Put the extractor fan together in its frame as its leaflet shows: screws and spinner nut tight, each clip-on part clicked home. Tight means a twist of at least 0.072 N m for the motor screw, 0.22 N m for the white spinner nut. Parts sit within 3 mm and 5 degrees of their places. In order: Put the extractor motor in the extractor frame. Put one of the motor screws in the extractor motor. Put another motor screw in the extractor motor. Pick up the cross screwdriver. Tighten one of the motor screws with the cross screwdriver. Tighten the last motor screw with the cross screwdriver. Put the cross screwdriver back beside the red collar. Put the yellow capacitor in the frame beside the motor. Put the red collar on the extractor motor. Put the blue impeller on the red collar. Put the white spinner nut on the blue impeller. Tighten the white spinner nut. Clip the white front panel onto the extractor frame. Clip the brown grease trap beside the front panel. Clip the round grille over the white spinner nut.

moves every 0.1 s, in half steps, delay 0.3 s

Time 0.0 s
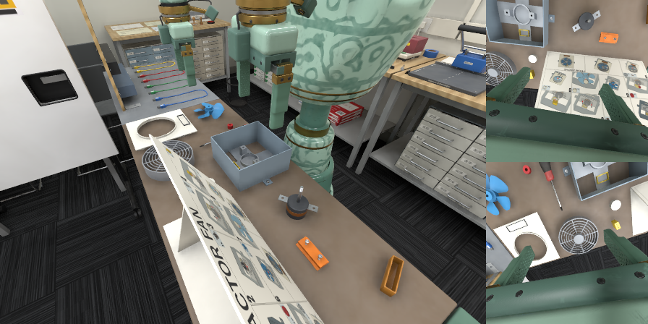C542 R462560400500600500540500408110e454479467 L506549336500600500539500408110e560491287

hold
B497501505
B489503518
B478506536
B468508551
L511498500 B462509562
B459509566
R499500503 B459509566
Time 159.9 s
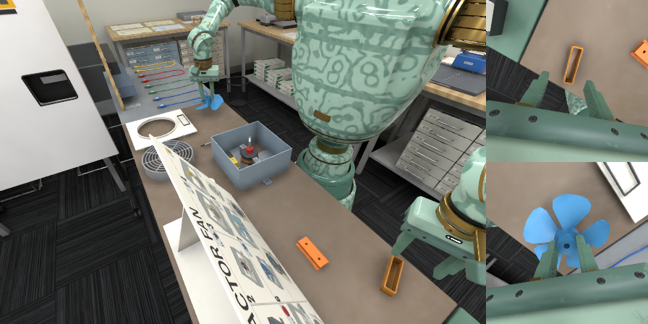C542 R463606467500600499400500499029e493525527 L577604294500600501423500563056e643522299

R549462401502490499500
R556486387500490500500
R558496386500490500500
R558498386499488498500
R560500386497488499500
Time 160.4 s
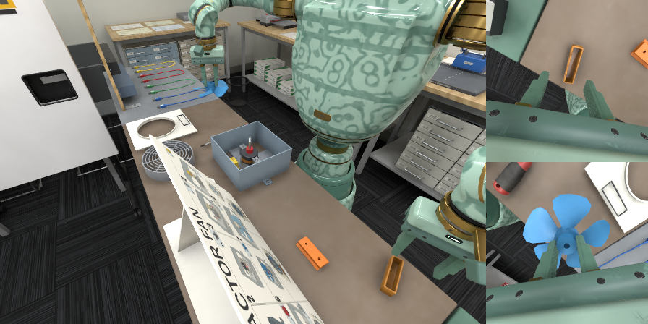C542 R472588450500600500400500493029e488524523 L577605294500600501423500563056e643522299

R559500384497488499500
R559500384498486501500e445504352
R557500385498488501500
R558498386498488501500
R558498391497490499500
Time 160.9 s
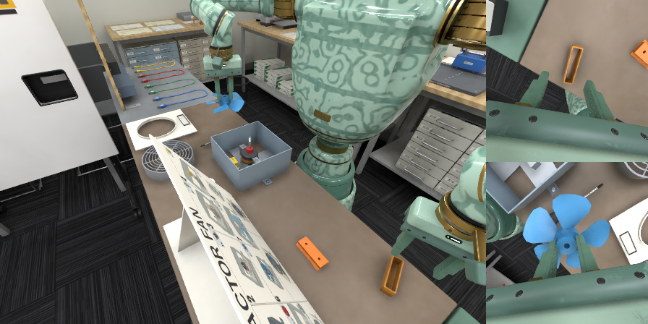C542 R487588421500600500401500483029e466526494 L577604294500600501423500563056e643522299

R552500399497490499500
R543504414
R535508430500494500500
R524514452
R516518470
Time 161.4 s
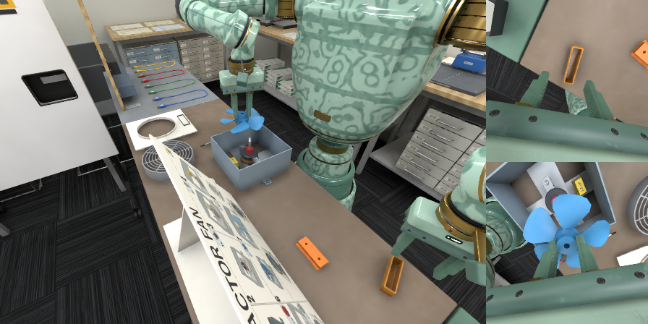C542 R501588393500600500404500474029e461527457 L577604294500600501423500563056e643522299

R507512486
hold
R500500500
hold
hold
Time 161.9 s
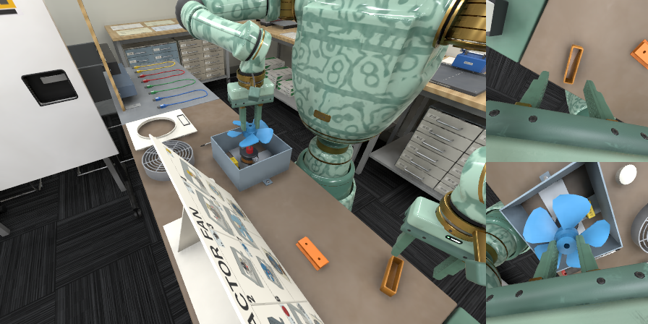C542 R505591384500600500404500472029e463530443 L577604294500600501423500563056e643522299

R500500500498498501500
R499502503
R499506503
R501510502
R502512499
R500512500
R501510502
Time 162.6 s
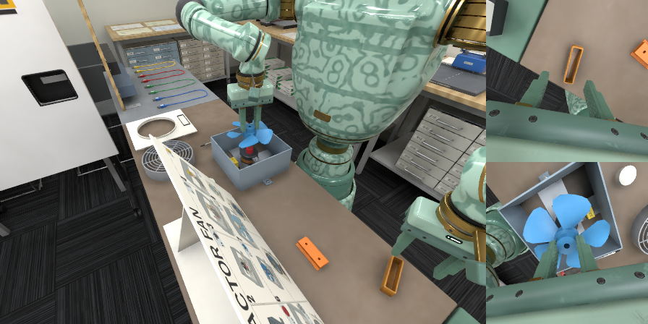C542 R505592384500600499404500471029e463530444 L577604294500600501423500563056e643522299

R501510502
R500510500
R500510500
R500508500
hold
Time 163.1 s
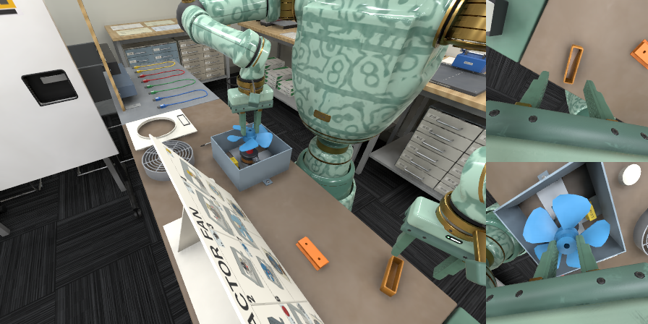C542 R505595384500600499404500471029e463532444 L577604294500600501423500563056e643522299

hold
R501498502
hold
R500510500
R500522500
R501530502
R501528502
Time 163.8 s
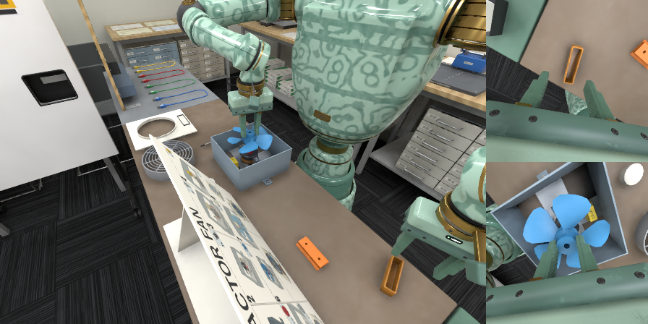C542 R505597384500600499404500471029e464533444 L577604294500600501423500563056e643522299

R501522502
R500516500
R500508500
hold
hold
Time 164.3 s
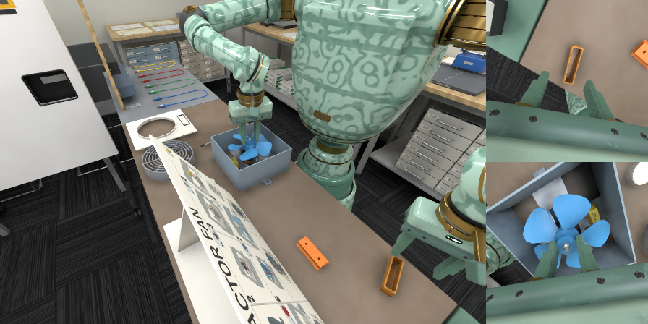C542 R505604384500600499404500471029e464537444 L577605294500600501423500563056e643522299

R500500500
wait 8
R500500500500500500527
hold
hold
hold
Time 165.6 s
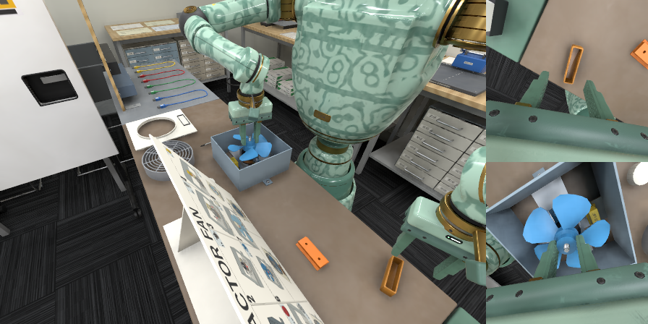C542 R505604384500600499404500471029e464537443 L577604294500600501423500563056e643522299

R500486500
R497464497500498500500
R481444484500490500500
R457436463499476498500
R431444439500464500500
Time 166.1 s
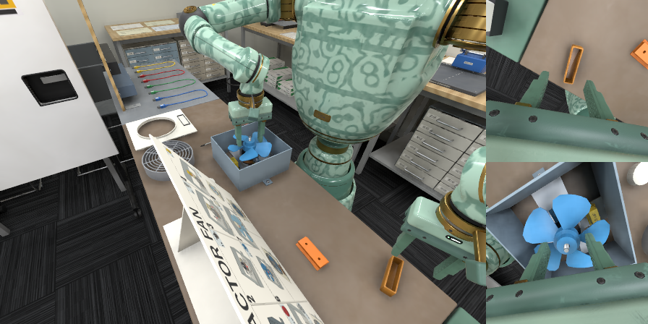C542 R505603384500600499404500471056e464537443 L577605294500600501423500563056e643522299

R413470423500456500500
R406496417500452500500
R411518422498456501500
R427536436498464501500
R453556458499474503500
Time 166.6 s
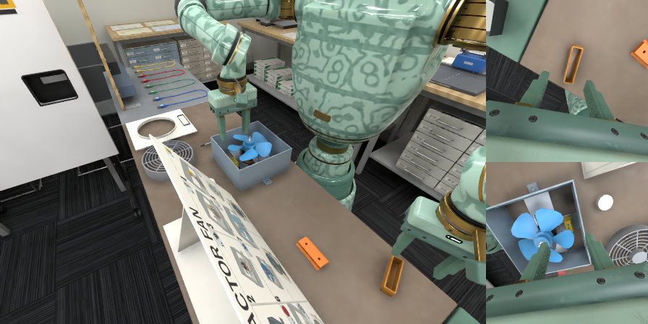C542 R492591372501600499414500449056e464526439 L577604294500600501423500563056e643522299

R477562479499484503500
R491554493
R497536499
R500516500
hold
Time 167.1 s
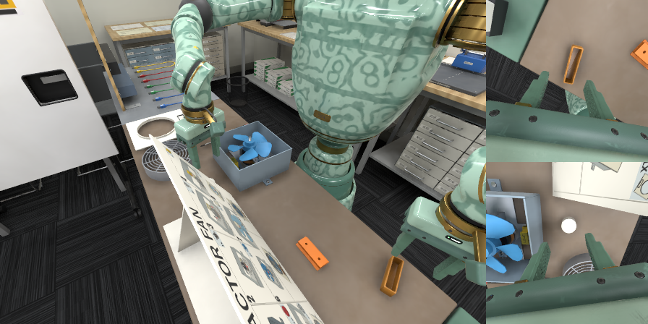C542 R476601358501600500432500427056e469530429 L577605294500600501423500563056e643522299

hold
hold
R501500502
hold
R501500504
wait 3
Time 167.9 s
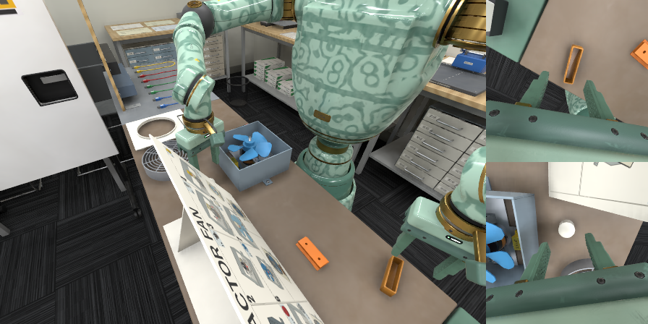C542 R475605357500600499432500426056e469532429 L577605294500600501423500563056e643522299

R500524500
R500552500
R501568502
R500566500
R500552500
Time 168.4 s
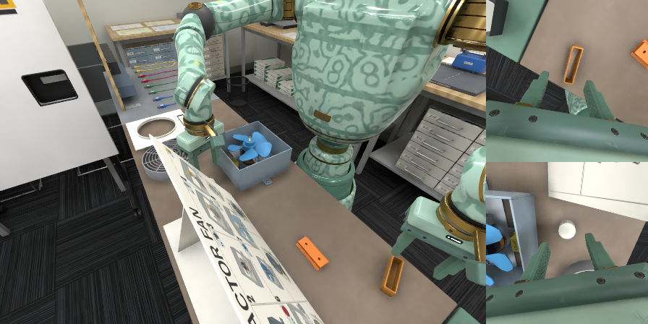C542 R475609358500600499432500426056e469533429 L577604294500600501423500563056e643522299

R500536500500498500500
R501516502
R501506502
hold
hold
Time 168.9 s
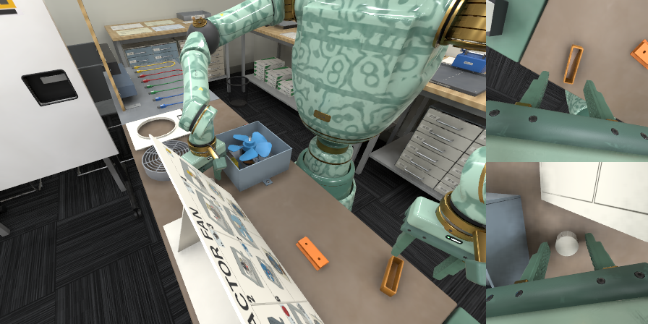C542 R475623358501600500433500426056e472542426 L577604294500600501423500563056e643522299

hold
hold
R500496500
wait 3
R500500500500500500460
R500500500500500500460
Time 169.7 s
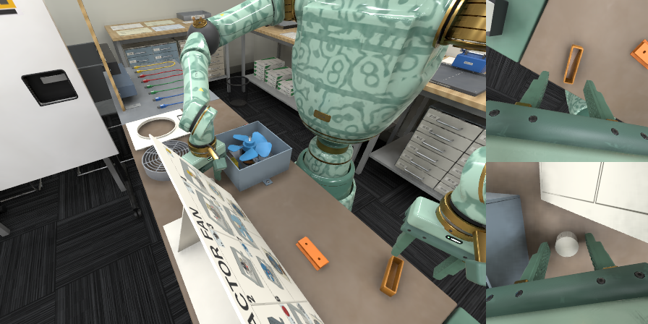C542 R475622358501600499433500426056e472542426 L577605294500600501423500563056e643522299

R501498502500500500460
R501498502500500500467
hold
hold
R500484500
R500458500
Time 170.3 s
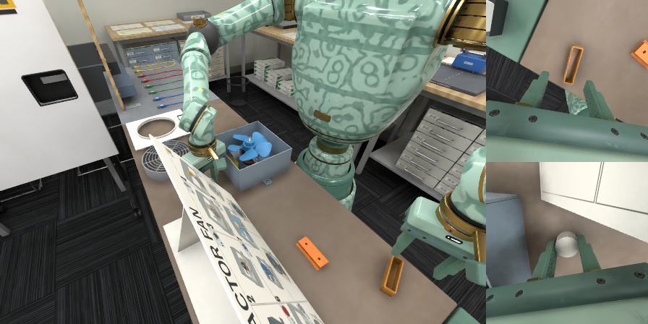C542 R475622358501600500433500426033e472542426 L577604294500600501423500563056e643522299

R500426500
R503400501
R506392504500488500500
R513402512500464500500e485444517
R523422519502442499500
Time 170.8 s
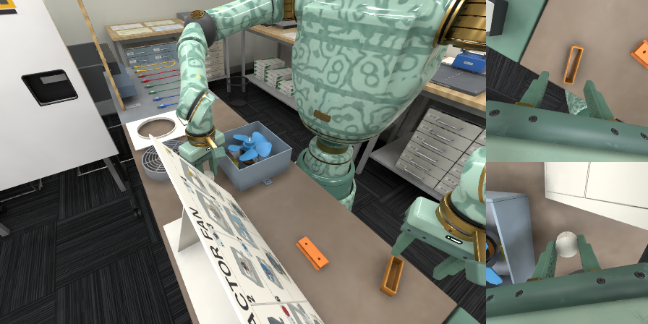C542 R475612358500600499433500426033e471538427 L577605294500600501423500563056e643522299

R530442527502432499500
R534462532502428499500
R537476533500426500500
R539484534500426500500
R540488536502428499500
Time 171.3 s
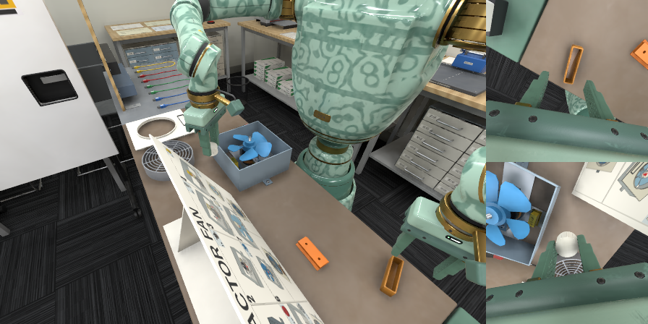C542 R480591362500600499469499405033e467523432 L577605294500600501423500563056e643522299

R539490534502426499500
R538492535502426499500
R540492536500428500500
R543492537500428500500
R543492537500428500500
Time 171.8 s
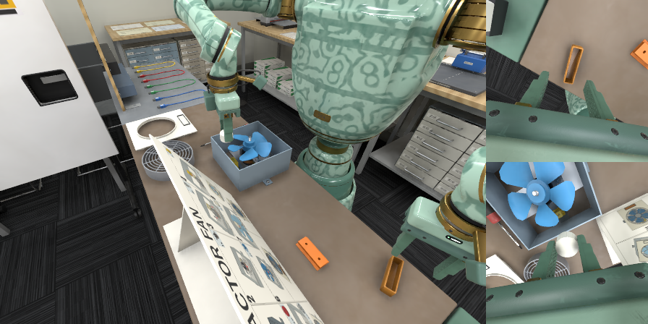C542 R490588370500600499535499406033e465517437 L577605294500600501423500563056e643522299

R544492540502430499500
R543490537502440499500
R536492531502456499500
R523494521500474500500
R510498509500488500500
